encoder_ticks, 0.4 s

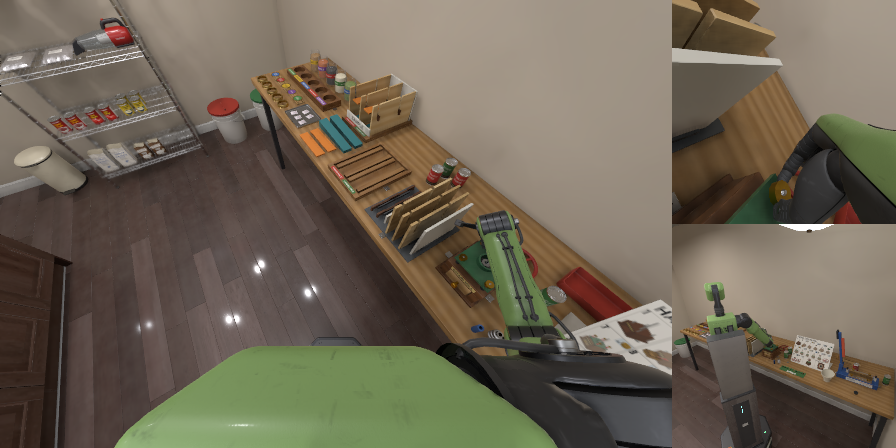R joints 8 35 83 -71 35, 472 -504 129, -19 -23 -95, 77 -63 0, 7, tips 9 31 124, 16 62 125, 7 44 65, -10 41 57. Torso joints 922. Base. Head 0 58. Camera 120 0 803, 53 0 -85, 0 -100 0
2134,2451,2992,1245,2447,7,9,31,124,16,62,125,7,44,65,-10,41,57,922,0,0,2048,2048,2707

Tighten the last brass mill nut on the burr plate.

2157,2451,2972,1182,2624,0,23,66,109,22,34,111,7,45,62,-10,42,56,922,0,0,2048,2048,2707
